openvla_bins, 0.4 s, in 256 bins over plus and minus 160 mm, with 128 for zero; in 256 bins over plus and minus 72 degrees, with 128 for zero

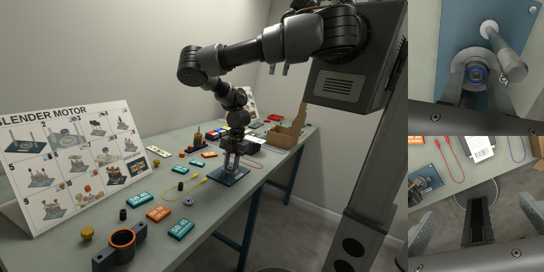R 339 -288 1013, -11 94 32, 72 -14 68, 110. L 112 129 938, -11 94 32, 80 28 -53, 29. Base. Camera 447, 11 -94 -32

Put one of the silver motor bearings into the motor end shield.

128 128 128 128 128 128 255 128 128 129 128 128 128 104 128 128 128
